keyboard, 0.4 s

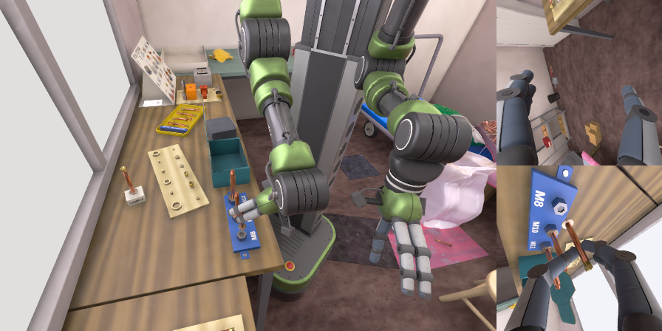R -7 474 368, -64 73 24, -64 -34 -69, 11, tips 0 -8 146, 12 11 145, -12 28 147. L 261 406 193, -13 71 -70, 13 71 69, 126, tips 0 75 145, 12 -74 147, -12 -74 147. Base. Camera 601, 1 65 76, 100 -1 0

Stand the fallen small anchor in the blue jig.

R> f10 w1 x11 L> f10
